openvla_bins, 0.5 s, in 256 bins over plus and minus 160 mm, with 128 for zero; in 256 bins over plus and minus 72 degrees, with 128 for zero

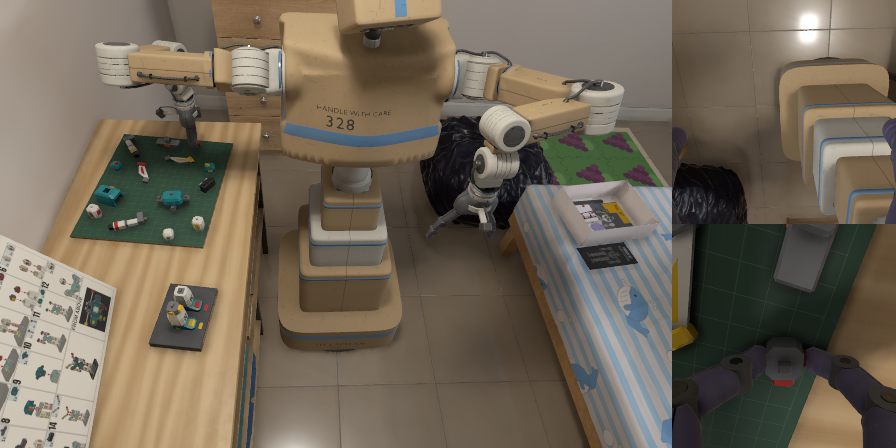R -459 -264 1408, -6 61 79, -17 -78 60, 19, tips 0 -17 145, 0 19 146. L 300 23 1043, -7 61 79, -100 1 -9, 126, tips 0 75 146, 0 -74 147. Base. Camera 1784, 7 -61 -79

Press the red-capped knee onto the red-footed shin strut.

129 121 108 128 128 128 9 128 128 128 128 126 127 128 128 128 128 128 128 255 128 128 128 128 128 128 128 128 128
